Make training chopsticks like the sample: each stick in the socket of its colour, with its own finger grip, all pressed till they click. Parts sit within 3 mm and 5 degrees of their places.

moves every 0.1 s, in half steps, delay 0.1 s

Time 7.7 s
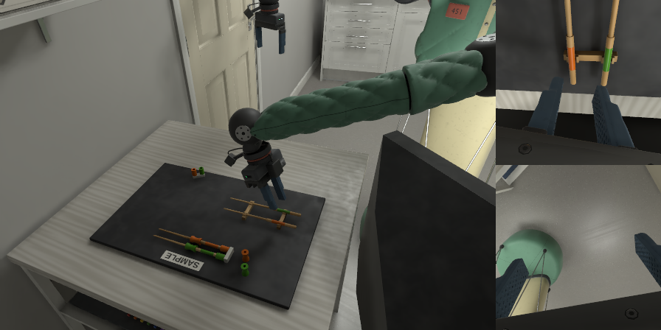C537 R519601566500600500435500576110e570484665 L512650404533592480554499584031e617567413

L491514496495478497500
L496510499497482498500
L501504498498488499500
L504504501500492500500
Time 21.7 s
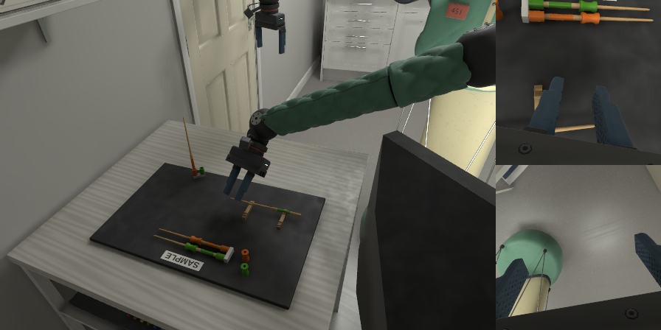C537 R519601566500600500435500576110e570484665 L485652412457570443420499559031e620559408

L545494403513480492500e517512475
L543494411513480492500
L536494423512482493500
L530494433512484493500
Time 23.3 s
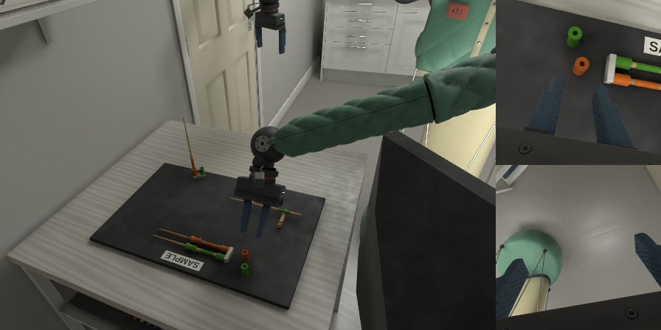C537 R519601566500600500435500576110e570484665 L496653382475581447409499541031e628562399

L491518475
L489520473
L491522475
L491520477
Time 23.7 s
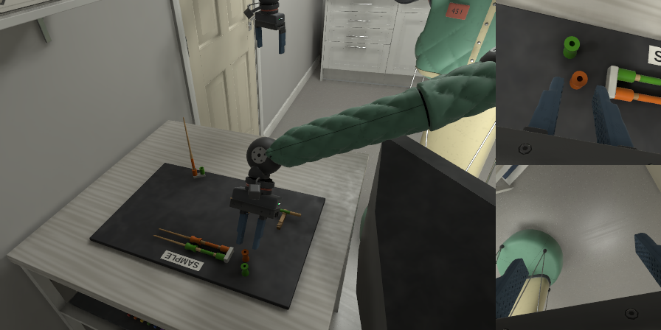C537 R519601566500600500435500576110e570484665 L493658377476581447409500541031e626567402

L493518481
L498514489498500499500
L502508494
L503500499
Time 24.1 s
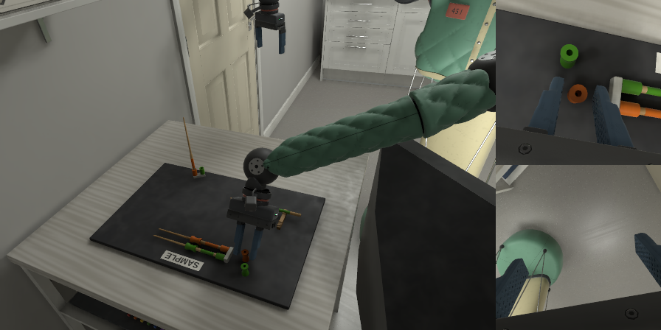C537 R519601566500600500435500576110e570484665 L491661374476581446409500541031e624570404

hold
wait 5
L503496502
hold
hold
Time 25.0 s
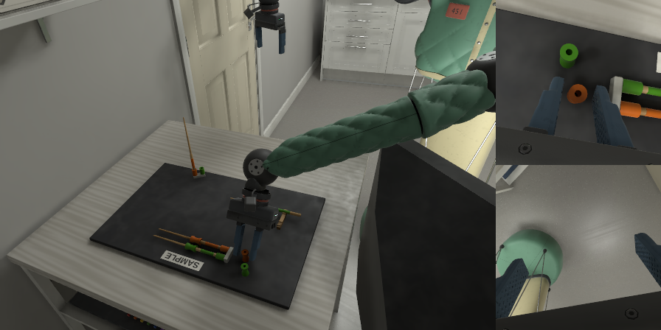C537 R519601566500600500435500576110e570484665 L491662375476581446409500541031e624570404

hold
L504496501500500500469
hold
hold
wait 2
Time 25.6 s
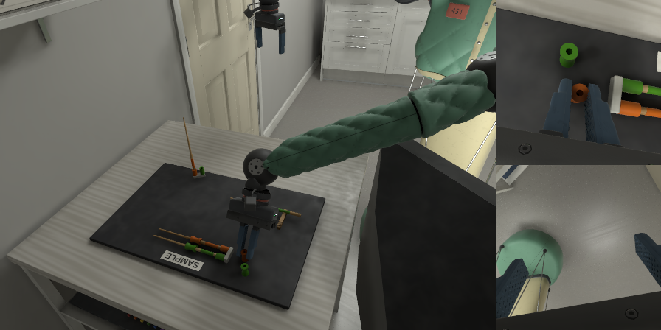C537 R519601566500600500435500576110e570484665 L491662375476581446409501541014e624570404

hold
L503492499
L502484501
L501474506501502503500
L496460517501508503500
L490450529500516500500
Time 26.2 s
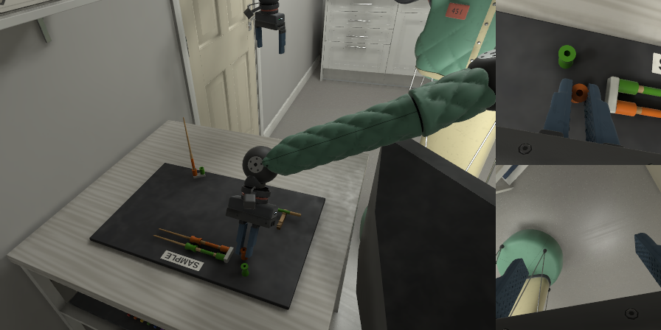C537 R519601566500600500435500576110e570484665 L491658375475581447409500542015e625567403

L482440548500522500500
L474434564500524500500
L469432575500526500500e479470524
L466434583500528500500
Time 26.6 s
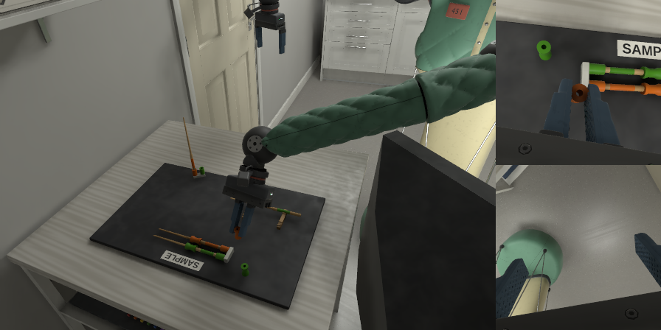C537 R519601566500600500435500576110e570484665 L486647386467581451417500556014e624559402

L469436583500526500500
L469438587500526500500
L469440587502526501500
L467440589502526501500
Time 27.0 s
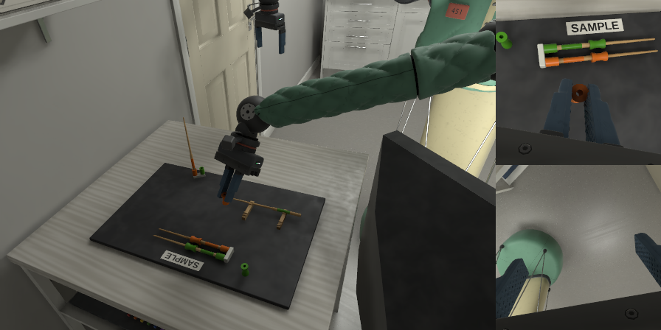C537 R519601566500600500435500576110e570484665 L479634404459581458429500571014e622552405

L467440589500526500500
L469444590500526500500
L470444593500526500500
L470444593500526500500
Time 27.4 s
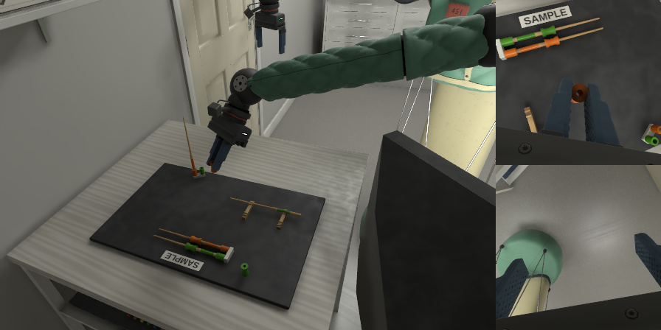C537 R519601566500600500435500576110e570484665 L471623422452581467443500582014e618547411

L469446590500526500500e463492555
L470448593502526501500
L470450588502526501500
L472454585500526500500
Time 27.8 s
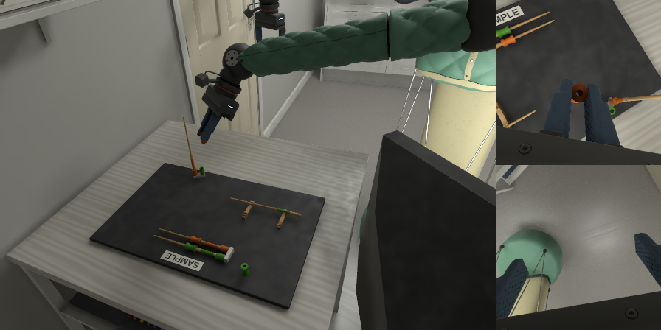C537 R519601566500600500435500576110e570484665 L464613441446581476459500591014e613543418

L476460573500522500500
L480466559499520502500
L485474545502516501500
L489480531502512501500
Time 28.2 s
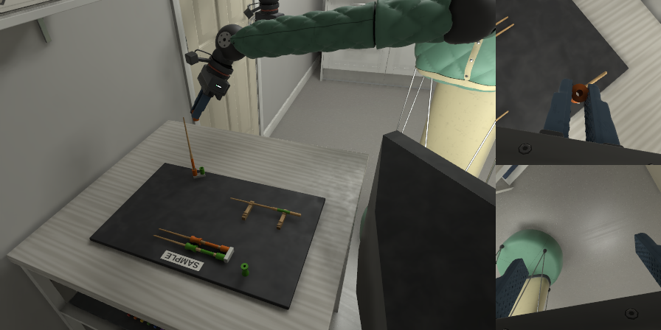C537 R519601566500600500435500576110e570483665 L459605456443581485475500597014e610542424

L492486516
L494490508
hold
hold
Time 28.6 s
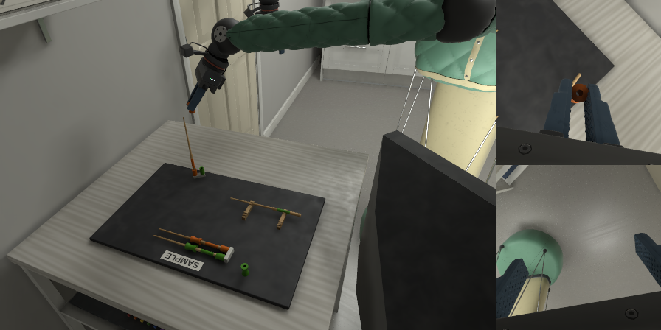C537 R519601566500600500435500576110e570483665 L456604459443581487478500598014e609542426

hold
L499494497
L492496497
L488498497
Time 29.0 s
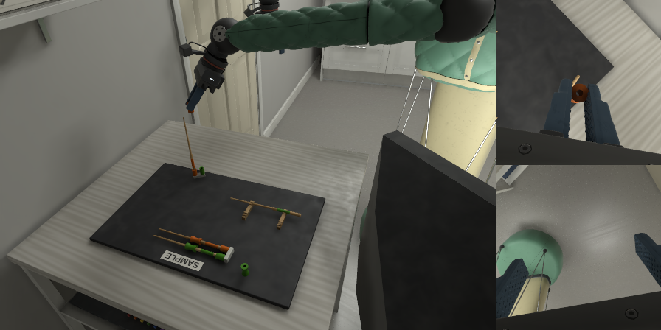C537 R519601566500600500435500576110e570483665 L455603459443581487478500598014e608543428

L485500497
L484500494499500502500
L486502496
L491502496
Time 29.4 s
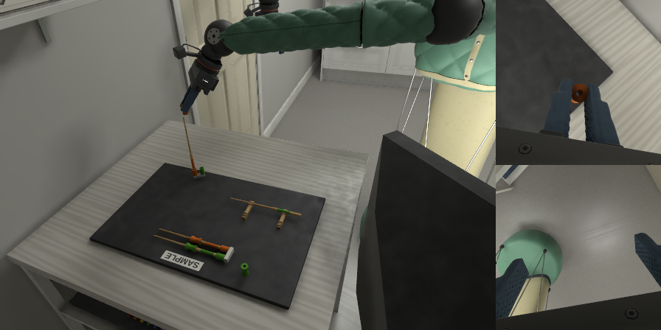C537 R519602566500600500435500576110e570483665 L451605458442581487478500598014e606545432

L495502497
L500504500
L504506501
L504510501
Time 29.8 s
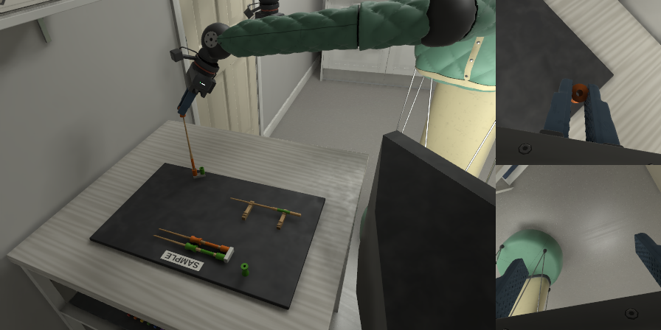C537 R519601566500600500435500576110e570483665 L450606458442581487478500598014e605547433

L504516501
L504528501
L504538501
L504552501
